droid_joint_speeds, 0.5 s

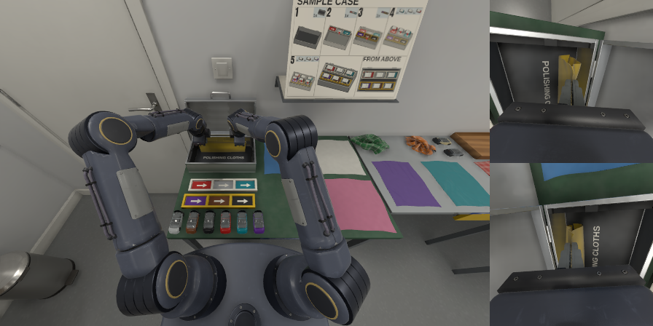R joints -33 63 -16 63 -20 42 -54, 658 26 106, 41 0 -91, -91 0 -41, 2. L joints 5 47 12 78 -46 39 -61, 658 208 108, 41 0 -91, 91 0 41, 2. Torso joints 498. Base. Head 0 52. Camera 49 1 705, 61 0 -79, 0 -100 0

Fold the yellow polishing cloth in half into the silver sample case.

[-0.02, -0.02, 0.00, 0.20, 0.00, -0.09, 0.06, 1.00, 0.00, -0.02, -0.06, 0.20, -0.04, -0.09, 0.09, 1.00, 0.000, 0.000, 0.000, 0.000, 0.00, 0.00]
